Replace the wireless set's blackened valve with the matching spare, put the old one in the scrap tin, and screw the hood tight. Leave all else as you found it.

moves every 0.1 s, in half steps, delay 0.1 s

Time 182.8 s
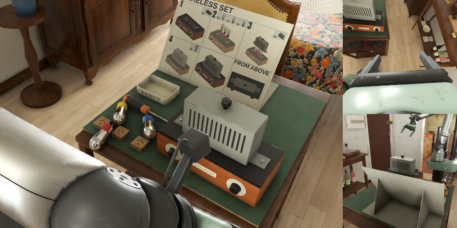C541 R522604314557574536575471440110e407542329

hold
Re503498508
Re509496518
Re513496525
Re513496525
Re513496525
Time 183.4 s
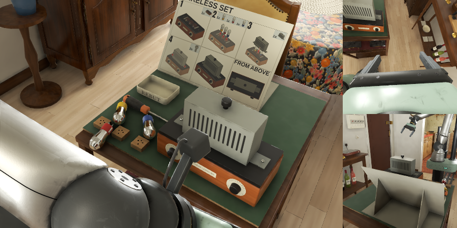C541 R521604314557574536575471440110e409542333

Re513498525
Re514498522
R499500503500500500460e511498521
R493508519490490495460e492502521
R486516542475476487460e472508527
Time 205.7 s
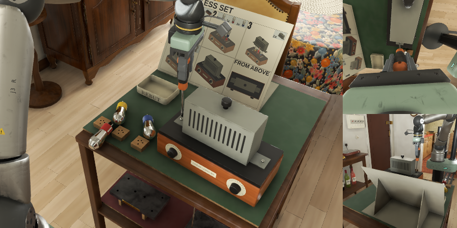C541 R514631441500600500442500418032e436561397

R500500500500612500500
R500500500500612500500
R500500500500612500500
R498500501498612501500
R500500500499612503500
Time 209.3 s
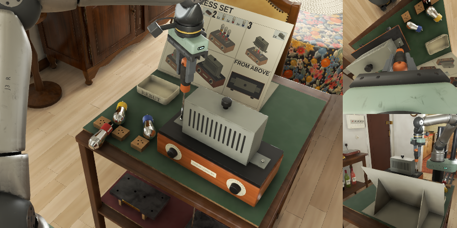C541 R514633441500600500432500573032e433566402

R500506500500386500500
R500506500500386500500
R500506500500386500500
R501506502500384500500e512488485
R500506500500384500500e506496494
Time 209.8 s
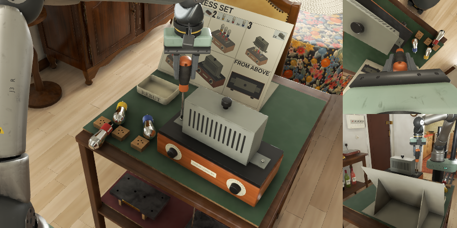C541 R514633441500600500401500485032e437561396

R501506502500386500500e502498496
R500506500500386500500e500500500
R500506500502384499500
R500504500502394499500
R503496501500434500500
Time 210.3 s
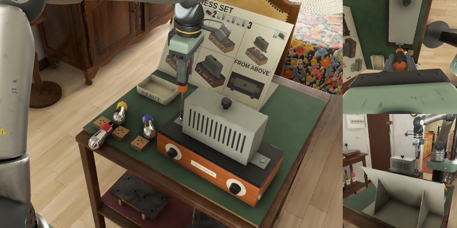C541 R514633441500600500468500405032e438559394

R501486502500484500500
R500484500502542499500
R500492500502590499500
R498500501498608501500
R498502501498610501500
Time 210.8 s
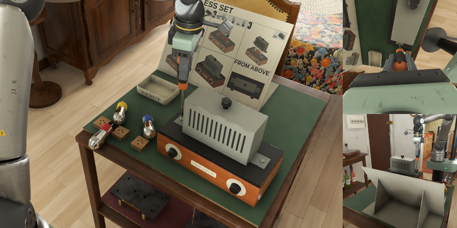C541 R514631441500600501451501413032e436561396

R500500500500612500500
R500500500500612500500
R500500500498612501500
R500500500498612501500
R500500500500612500500
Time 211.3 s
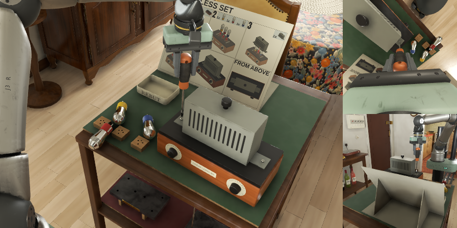C541 R514631441500600500400500502032e431569405

R500500500500612500500
R500500500500612500500
R501500502500612500500e494526520
R500500500500612500500
R502500499500612500500
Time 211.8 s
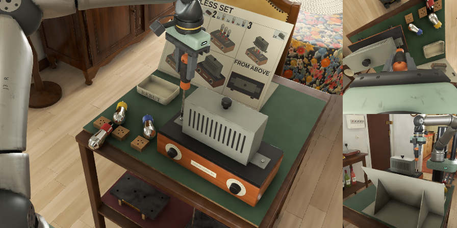C541 R514631442500600500446500584032e429576411

R500502500501612502500
R500500500500612500500
R502500499500612500500
R501500502500612500500
R502500499500612500500e501536521
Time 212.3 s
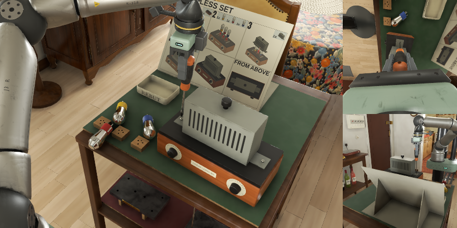C541 R514631441500600500558500582032e428586418

R500500500500612500500e499518510
R500504500500612500500
R501506497500604500500e497498499
R500512500500564500500
R500514500e496496498
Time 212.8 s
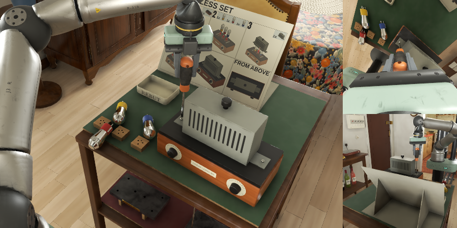C541 R514632441500600500600500495032e428589420

hold
R500506500
hold
hold
R501506502500452500500
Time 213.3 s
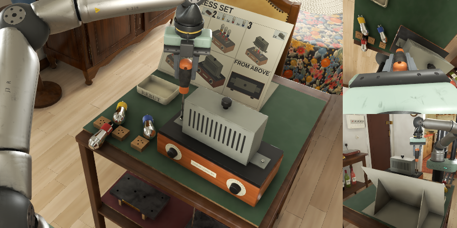C541 R514633441500600500600500491032e428588419

R499506503500404500500
R501506502500388500500
R501506502500386500500
R500506500501386502500e505468478
R500506500503386501500
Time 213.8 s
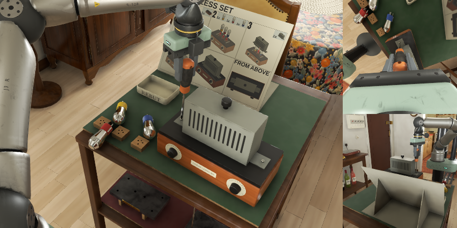C541 R514633441500600500569500572032e429579413

R500506500500386500500
R501506502500386500500
R500506500500386500500
R500506500500384500500
R500506500500384500500
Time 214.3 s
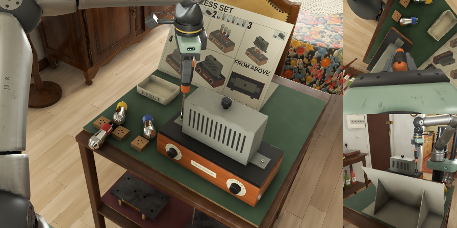C541 R514633441500600500469500595032e431569406

R500506500500386500500
R500506500500386500500
R500506500500386500500
R500506500500386500500
R500506500500384500500
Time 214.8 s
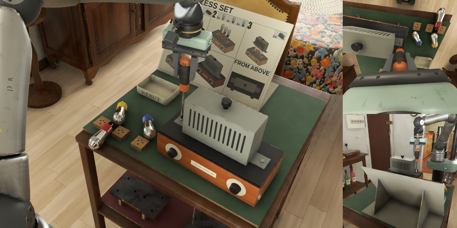C541 R514633441500600500404500528032e435563399

R500506500500384500500e514488484
R502506499500386500500e506496494
R501506502500386500500e503498498
R501506502500386500500e502500499
R500506500500386500500e498502501
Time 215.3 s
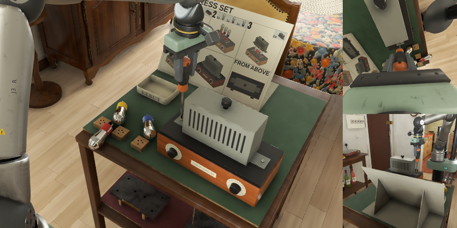C541 R514633441500600500439500421032e438560395

R500504500502392499500
R500494500502432499500
R503486501500484500500
R501486502500544500500
R498496501500590500500
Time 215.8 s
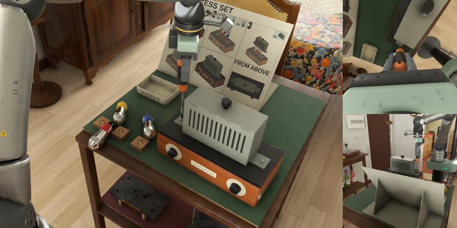C541 R514631441500600500488500401032e438559394

R498500501500608500500
R500500500500612500500
R500500500500612500500
R500500500498612501500
R500500500498612501500
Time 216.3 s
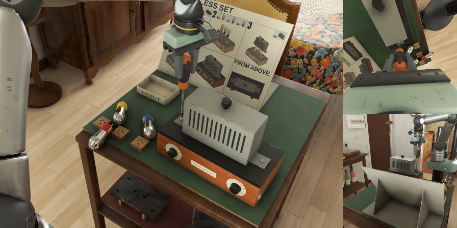C541 R514631441500600500408500460032e432567403

R500500500500612500500
R500500500500612500500
R500500500500612500500
R501500502500612500500
R500500500500612500500
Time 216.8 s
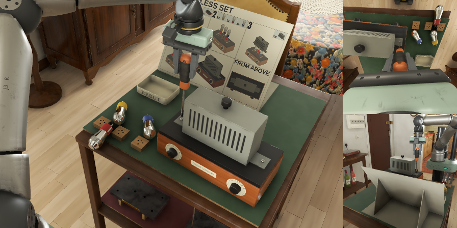C541 R514631441500600500416500554032e429574409

R500500500500612500500
R500500500500610500500
R500500500500612500500
R503500501500612500500
R500500500502612499500
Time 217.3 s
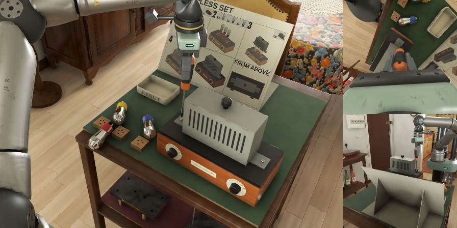C541 R514630441500600500518500598032e428585417

R500500500500612500500
R500500500500612500500e503514508
R502502499500612500500
R499502498502612499500e498500501
R500506500500604500500
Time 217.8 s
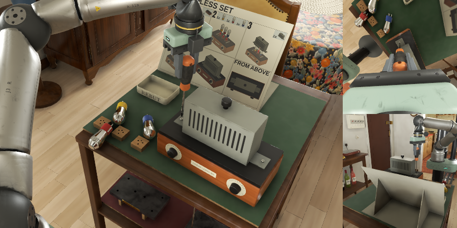C541 R514631441500600500595500530032e428589419

R502510499500564500500
R501516502500522500500
R500510500
R500506500
hold
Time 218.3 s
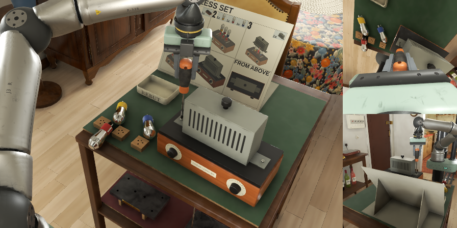C541 R514633441500600500600500491032e428591420

hold
R501506502500452500500
R499506503500404500500
R500506500502388499500
R500506500502386499500
R501506502500384500500
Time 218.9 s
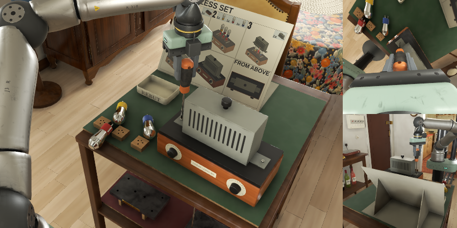C541 R514633441500600500589500546032e428585417

R501506502500384500500
R500506500500386500500e505468478
R500506500500386500500
R500506500500384500500
R500506500500386500500
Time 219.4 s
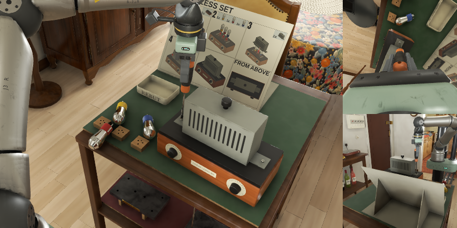C541 R514632441500600500490500599032e430573409

R500506500500386500500
R500506500500386500500
R500506500500386500500
R500506500500386500500
R501506502500384500500
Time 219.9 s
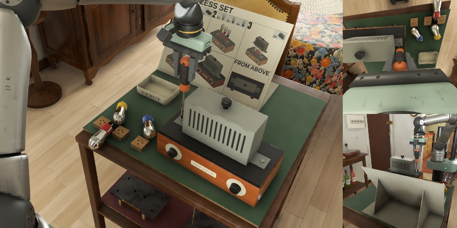C541 R514632441500600500408500538032e434564401

R501506502500384500500
R500506500500386500500
R500506500502386499500e511486484
R502506499502386499500e505494492
R501506502500384500500e502498496
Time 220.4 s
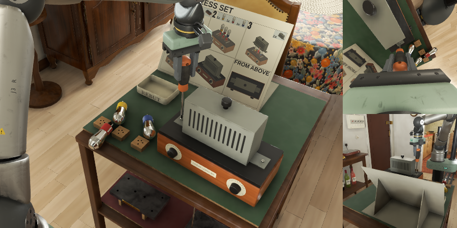C541 R514632441500600500423500436032e438560395

R501506502500384500500e500500500
R501504502502394499500
R500494500502434499500
R500486500502484499500
R500486500502542499500
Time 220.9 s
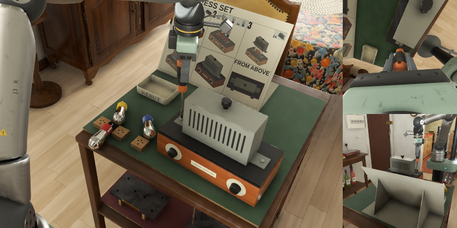C541 R514632441499600500494500400032e439559394

R498494501500588500500
R499500503498608501500
R498500501498612501500
R500500500500612500500
R500500500500612500500
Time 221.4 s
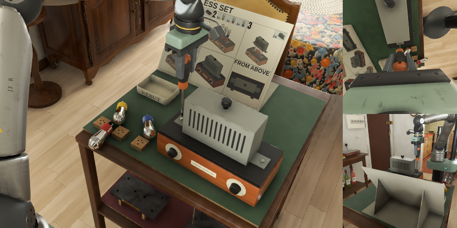C541 R514630441500600500426500433032e434563399

R500500500500612500500
R500500500500612500500
R500500500501612502500
R500500500501612502500
R501500502498612501500
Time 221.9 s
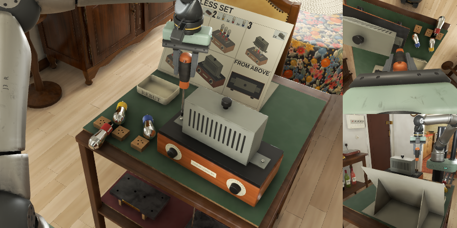C541 R514630441500600501406500534032e430572408

R500500500498612501500e497528521
R502502499500612500500
R500500500500612500500
R501500502500612500500
R502500499500612500500
